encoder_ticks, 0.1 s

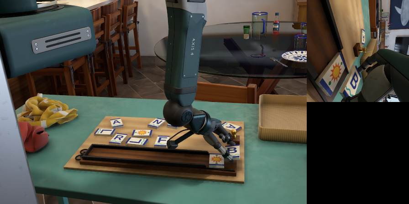R joints 17 91 98 -62 -55, 521 -157 61, 27 -59 -76, 91 41 0, 45, tips 15 6 124, 15 88 125, 6 44 67. Torso joints 943. Base. Camera -256 -573 590, 68 62 -39, 65 -76 -7
2236,3080,3168,1343,1422,45,15,6,124,15,88,125,6,44,67,943,0,0,2048

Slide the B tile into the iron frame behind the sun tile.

2257,3100,3158,1324,1412,30,15,12,124,16,83,125,6,44,68,943,0,0,2048
